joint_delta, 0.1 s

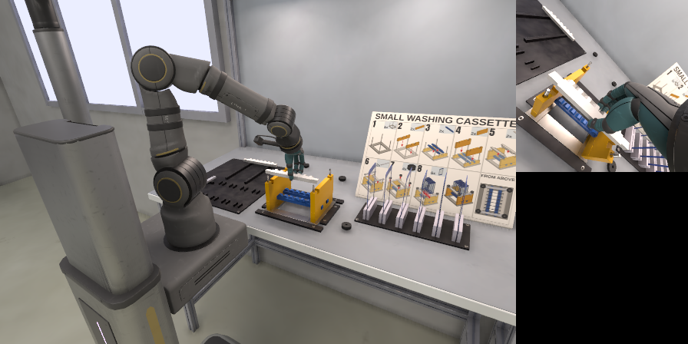R joints 73 -11 29 134 49 41 -78, 356 -154 134, -4 4 -100, 100 3 -4, 20, tips 14 24 106, 17 56 106, 4 56 105. Torso joints 516. Base. Camera -356 -546 502, 74 55 -40, 56 -82 -8

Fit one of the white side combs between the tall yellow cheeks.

R499521494511508476471485t500520494i500489498m500490496 B500500500
